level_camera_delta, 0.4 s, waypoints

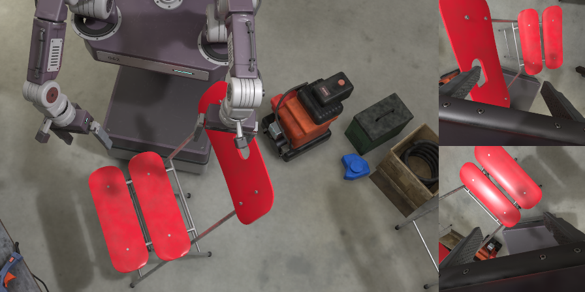R -259 1563 640, 29 95 -9, -93 31 22, 110. L 91 1424 598, -13 99 0, -99 -13 7, 110. Camera 2289, 6 92 38, 100 -6 0

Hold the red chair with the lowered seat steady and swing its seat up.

R464629508485509452500 L573515479502482521500
